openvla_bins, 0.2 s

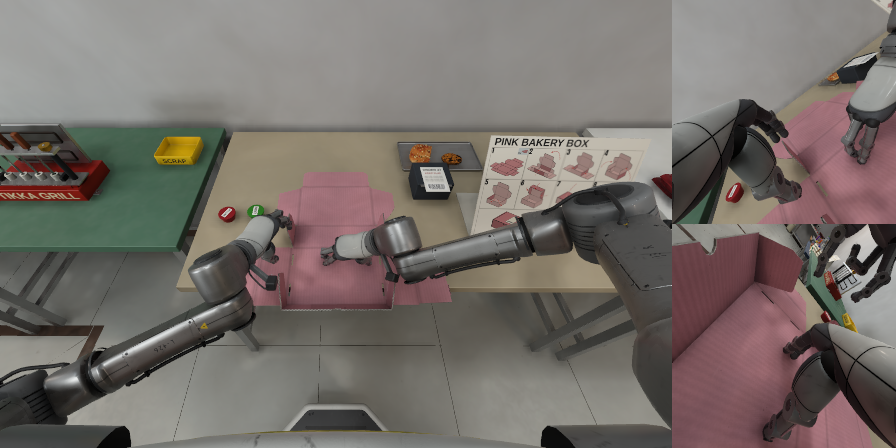R 32 109 822, 0 40 92, -99 -12 6, 104, tips 9 -9 132, 25 113 135, 7 112 135, -11 44 71. L -138 45 724, 15 28 95, -21 95 -24, 69, tips 12 -8 134, 25 -93 135, 7 -94 135, -11 -43 72. Base. Head 0 52. Camera 730, 0 -62 -79

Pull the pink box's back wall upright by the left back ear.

128 128 128 128 128 128 223 128 128 128 128 128 128 128 128 128 128 128 128 129 119 132 128 135 155 149 128 129 128 128 129 128 128 129 128 128 128 127 128 128 128 128 128
